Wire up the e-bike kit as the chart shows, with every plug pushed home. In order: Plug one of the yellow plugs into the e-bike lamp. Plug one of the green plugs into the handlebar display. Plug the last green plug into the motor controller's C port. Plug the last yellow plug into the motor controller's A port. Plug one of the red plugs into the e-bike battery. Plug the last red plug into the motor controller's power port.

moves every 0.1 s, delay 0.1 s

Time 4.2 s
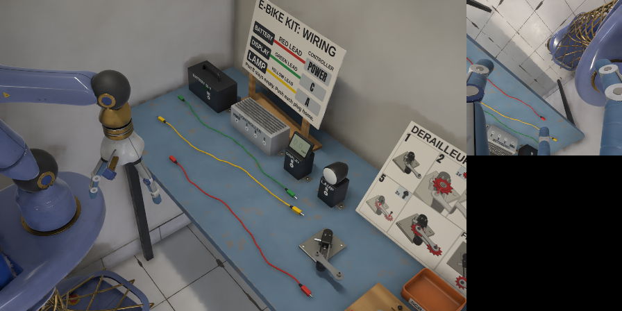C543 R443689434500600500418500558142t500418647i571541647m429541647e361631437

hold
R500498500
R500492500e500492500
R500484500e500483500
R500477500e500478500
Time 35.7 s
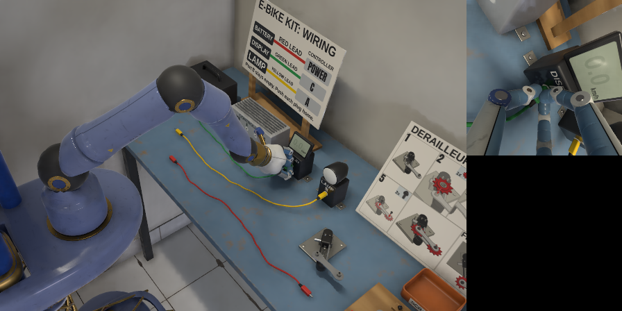C543 R542746508556568548582463456001t500488645i500500639m489506645e473636447

hold
Ri487492490m525484481
Rt500514493i491495494m517489489
R500502499t500503499i498499499m504497498
R498501498t500499500i501500500m499500500
R496496497t500499500i501501500m499501500
R493487495t500501499i500500499m501499499
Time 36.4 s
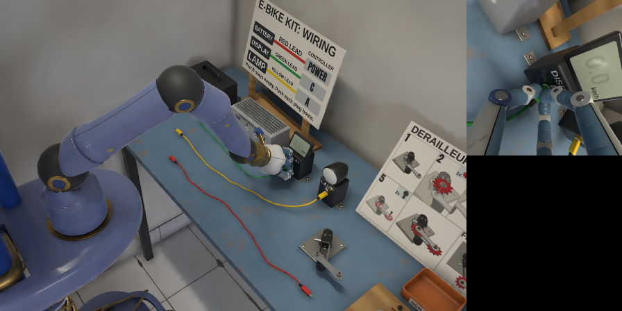C543 R541746507556567548582463456003t500487646i501501639m488508646e473635447

R490476494t500501499i501501500m500499499
R484472500497498502500t500497500i505503502m497501500
R475478518491493506500t500490501i515508506m491505501
R467486535486488509500t500495501i512507506m495502501
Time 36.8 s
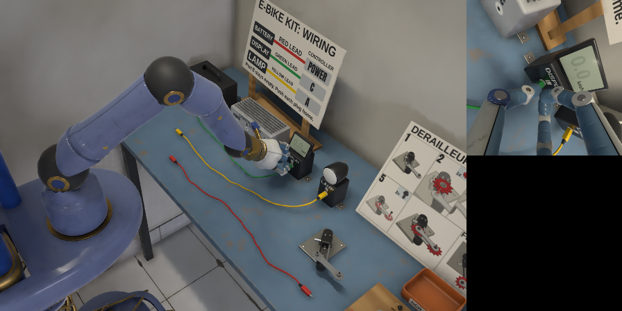C543 R538739506556568548582463457003t500487646i501501639m488507645e466628445

R464491544483486511500t500492500i515508505m493504501
R464493546483486512500t500497500i508505503m497501501
R464494546483486512500t500493500i510506502m494504500
R464495546483486511500t500497500i505503501m497502500
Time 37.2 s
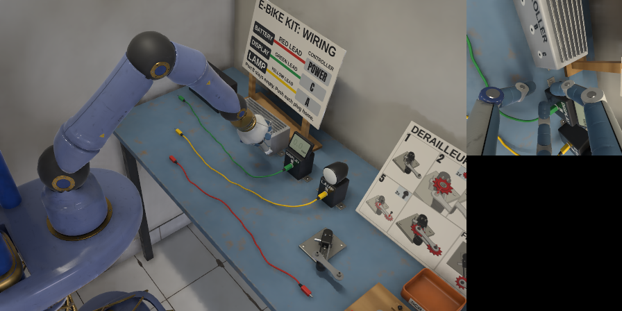C543 R524734520539583540592467479026t500478646i516509645m481511646e458622458

R463497546485486510500t500495500i506503501m496503500
R463498546488486509500e502514527
R464500545492485508500i503502500m498501500e504516524
R464502544495485507500t500498500m498501500e503517523
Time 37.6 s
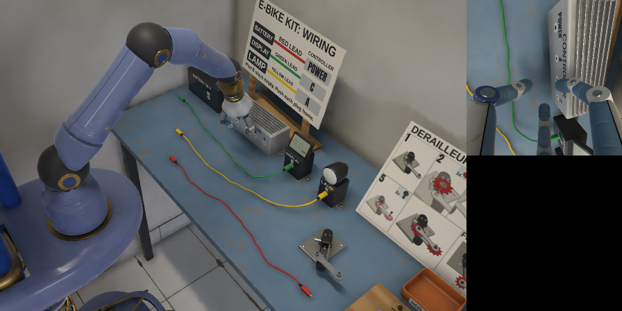C543 R505733541516596524598481508040t500472646i524514646m476514646e456625472

R463505544499485506500i501501500
R463506544503486504500
R463508543506486503500
R464509543509486503500
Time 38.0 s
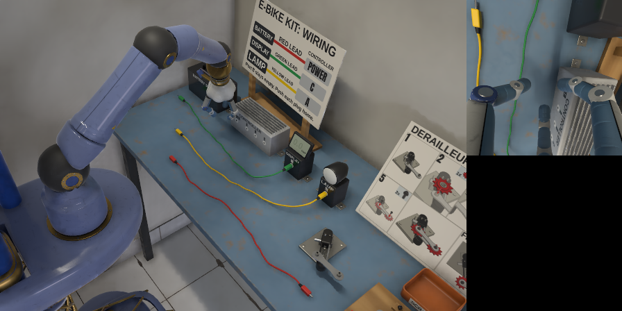C543 R489735560503597523595490529043t500470646i525515646m474515647e457632481

R464511543513486502500
R464513542516486501500
R464513541518486501500
R464513542519486501500
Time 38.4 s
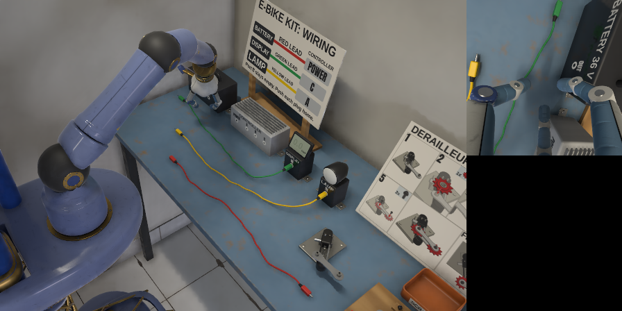C543 R475738576495593536588488545044t500470646i525515646m474515647e458639487

R465514542519486501500
R467514539518487501500
R473511532515489501500
R481507523512493501500
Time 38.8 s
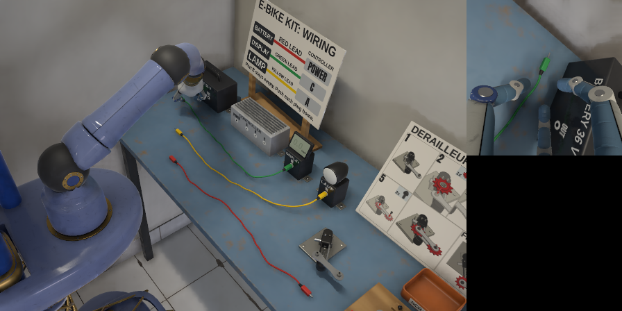C543 R457745597483580558577474559044t500470646i525515646m474515647e463651491

R491503512507497501500
hold
hold
R500500500
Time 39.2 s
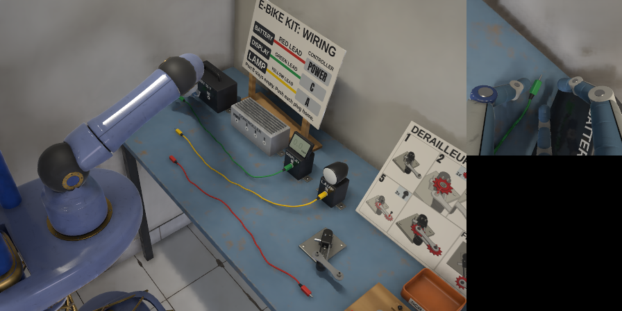C543 R452747603478574564573469561044t500470646i525515646m474515647e466658492

R500502502500499500500t500503500i497498500m503498500
R501507507501498500500t500504500i496498500m504497500
R502512510501498500500t500508500i493496500m507496500
R501515507t500504500i496498500m504498500
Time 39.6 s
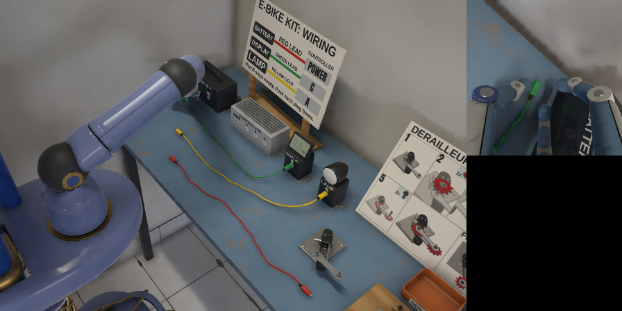C543 R452748604477573564572469562039t500472646i524514647m476514647e466661493

R500514503t500504500i496497500m504498500
R500510500500500500500t500501500i499499500m501499500
R501507500t500507497i491495496m509495496
R500506500t500502500i498499500m503498500
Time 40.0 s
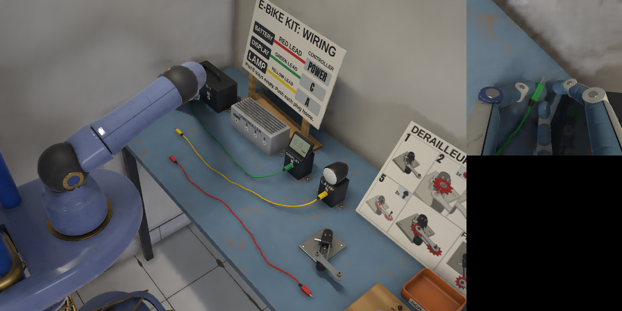C543 R452753607476573564572468562029t500477646i519511647m480511647e466666495

R500505500t500504498i494496497m506496497
Rt500497502i503502502m497502502
Rt500499501i499499500m501499500
Rt500505499i492496497m508496497
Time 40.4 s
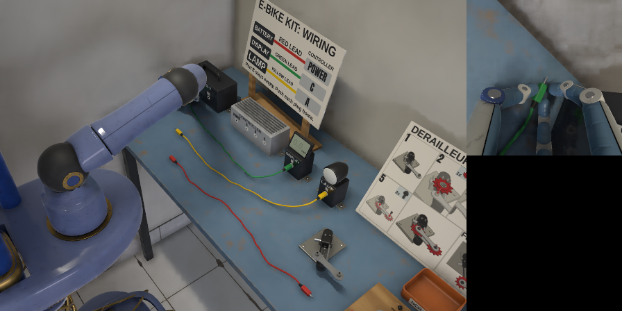C543 R452755607476573564572469562018t500482644i514508645m486508645e466668495

R500502500t500509497i486492493m514492493
Rt500508497i489494494m511494494
R500500500t500500501i501501502m499499501
R500499500t500501500i503502503m500496500
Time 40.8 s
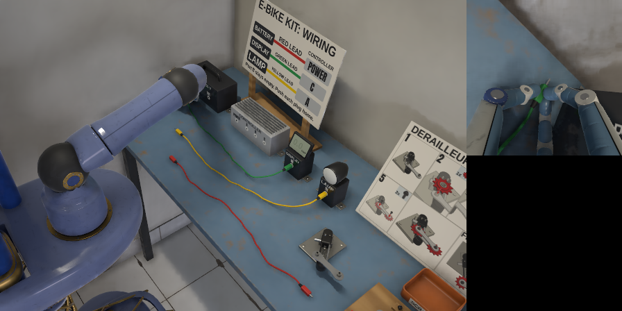C543 R452755607476573564572469562006t500485644i506503641m491507644e466668495

Rt500504499i500500501m504494498
R500498500t500502499i500500499m503495498
R500493500t500503499i499499499
R500487500
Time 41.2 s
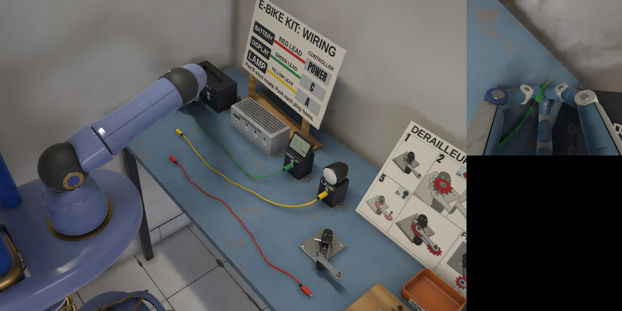C543 R452755606476573564572469562008t500485645i507504643m490507645e466667495

R500480499t500504499e501489495
R500477499
R500485500
hold
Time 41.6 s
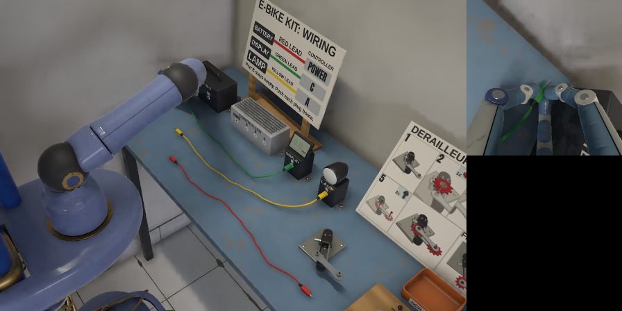C543 R452749606476573564572468562008t500485645i507504643m490507645e466663494

hold
hold
R500497499
R502486496500501500500
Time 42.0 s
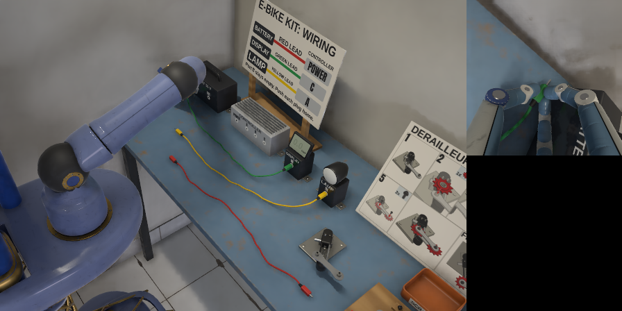C543 R452747606476573564572468562008t500485646i507504643m490507645e466662493

R507475490500504500500
R517478476501511500500
R526489461501518499500t500505498m502495499
R531497453501521499500i498499500m503494499
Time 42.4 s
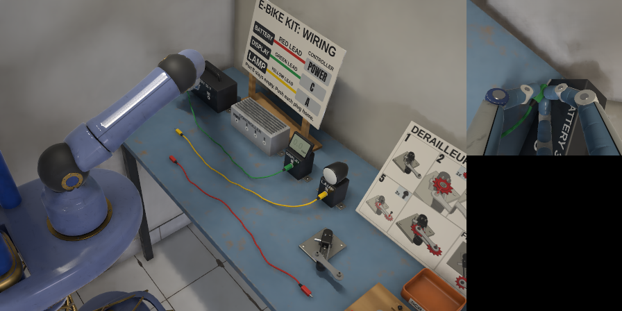C543 R456739602482572566576468556008t500485646i507504643m490507645e466653488

R532501452501522499500t500506497i497498499m505493497
R533503452501522499500t500507496i495497498m508492495
R533503453501522499500t500508496i495497497m509492494
R533502453501522499500t500509495i495497497m511491493
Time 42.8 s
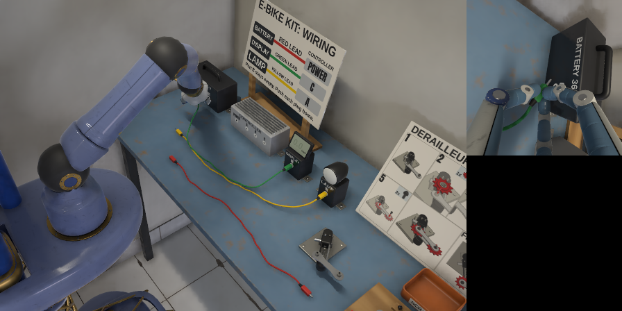C543 R470739582504571570589466529006t500486645i505502642m489506645e462637479

R532502453501522499500t500511495i495497497m512490492
R532503453501523498500i496498498
R533503453501523498500
R533503454501522499500m512489492
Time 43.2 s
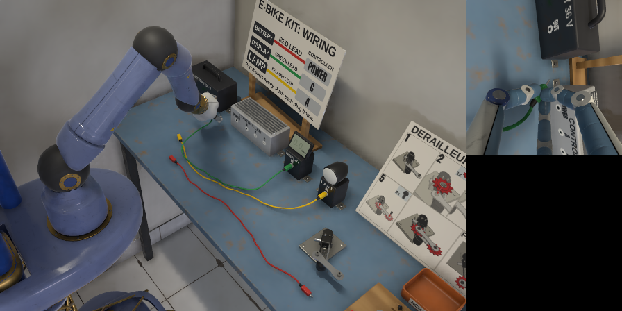C543 R485740561528569567593464498003t500486645i502501641m490507645e457628475

R533503453501522499500
R533503454501523499500
R532503455501523499500
R532504460501521499500
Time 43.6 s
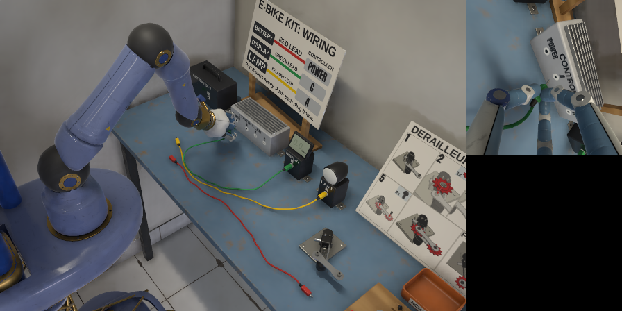C543 R500741541549567556587464467003t500486645i502501641m490507645e456625471

R531507468500517498500i498499498m511488491
R527512486500511499500
R521514502500505500500
R512510506
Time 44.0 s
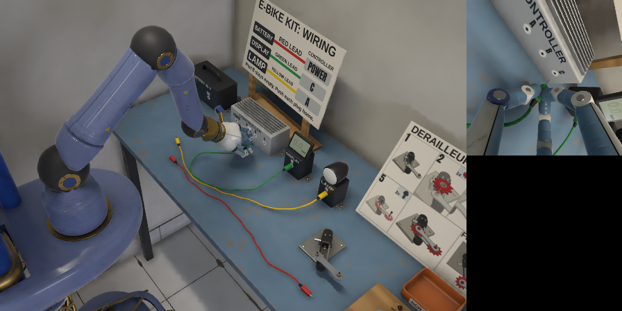C543 R513743528562566543576463447003t500486645i502501640m490507645e458628471

Ri498500499
Rt500509495i500501501m509489493
Rt500507496i503503503m506490495
hold
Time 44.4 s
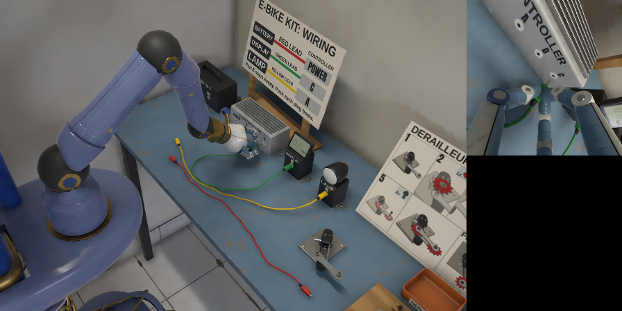C543 R516746529562566542576463446003t500486645i503501640m490507645e460630473

R503500502i499500500m506491495
R505500503t500505498i502501501m503494498
R506501503
R504500503
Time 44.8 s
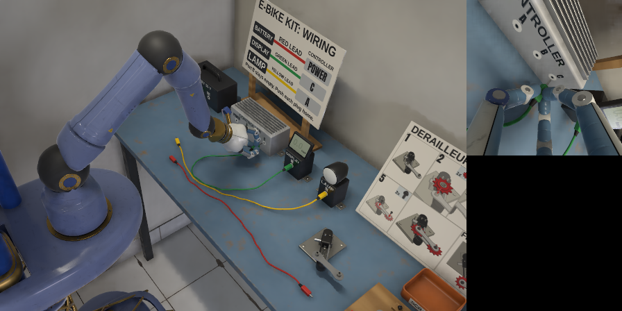C543 R517746530562566542576463446005t500486645i504503642m489506645e460631473

R503500502
R503500502
R503500502
R503499502
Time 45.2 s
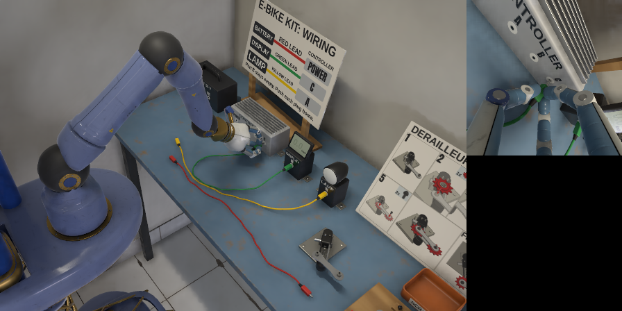C543 R519746531562566542576463446007t500486646i506504643m489506646e461632474

hold
Ri499499499m505494496
R501500501t500507496i498498498m507493495
Rt500508496i496497497m509492494
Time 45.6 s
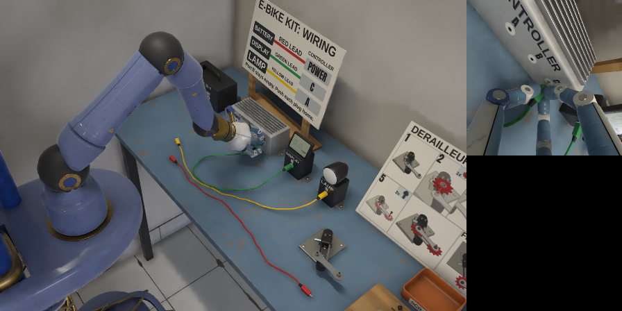C543 R520746531562566542576463446007t500486646i506504643m488506646e461632474

Rt500509495i495497497m510491493
Rt500513493i491495494m516487489
R502500501t500520488i485491488m523483481
R503500502t500520488m524483481
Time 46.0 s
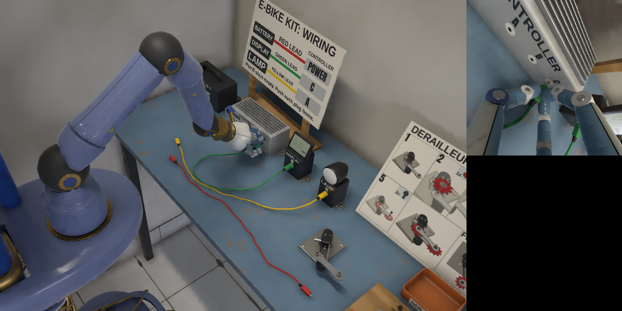C543 R520746531562566542576463446003t500486645i502501640m489506645e461632474

R504500503
R505501503t500520488i487493490
R505501503
R506501504
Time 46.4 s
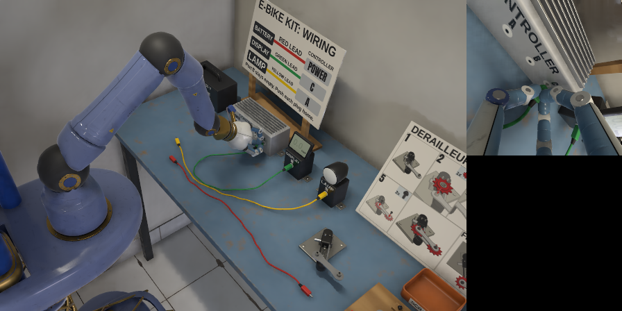C543 R521746532562566542576463446002t500486645i501500639m490506645e461632474

R507502505
R508502505i488494492m524483481
R508502506
R508502506
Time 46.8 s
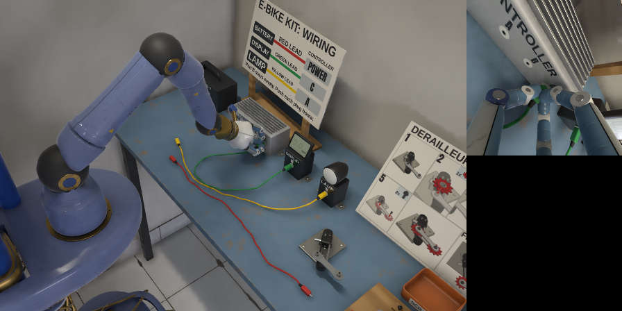C543 R522746533562566542576463446002t500486645i501500639m489505645e461633475

R509503506
R501501500t500519489i488494491m525486481
R500502500
hold
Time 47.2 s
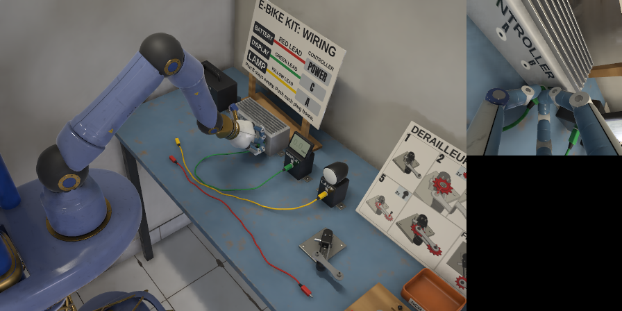C543 R522746533562566542576463446002t500487644i499499638m490506645e461633475

R501502500
Ri489494492m520483483
hold
Rt500518490m520484483
R500502499t500512494i496498498m512489490
R499501497t500501500i509506506m499497499
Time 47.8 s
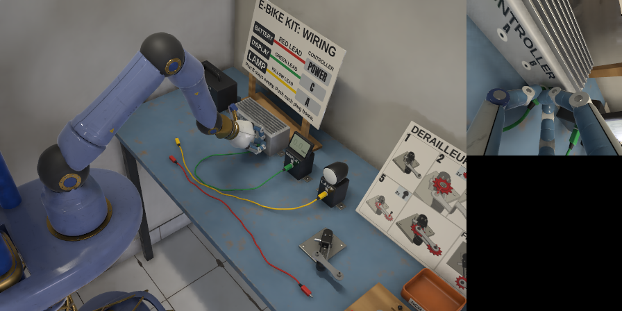C543 R522746533562566542576463446000t500488644i499499638m496510644e461633475

R496494495t500491502i519512509m487503503
R492485494500500499500t500494502i517510509m489502503
R485475493501497499500t500488502i517511506m487504503
R476475495502492498500t500497501i506504502m494500501
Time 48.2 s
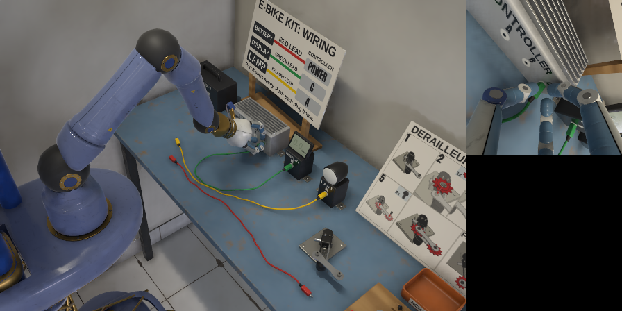C543 R519742532563565543576463446019t500481646i514508646m487511646e459630473

R464488501505483495500t500493500i508504500m492501500
R453503508508474493500t500499500i503501500m497499500
R447510512508469494500t500494500i506503500m494502500
R444511513507467495500t500498500i502502500m497501500
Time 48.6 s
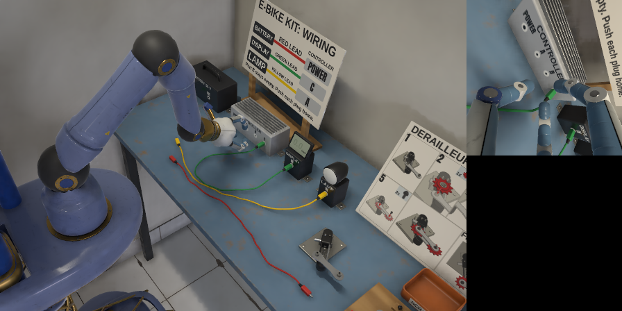C543 R503738533552557563585460466033t500475647i521512647m479512647e460626464

R443510513504467497500t500495500i504503500m495503500
R444510513499467499500
R445510514494467500500t500498500
R447509513490468501500
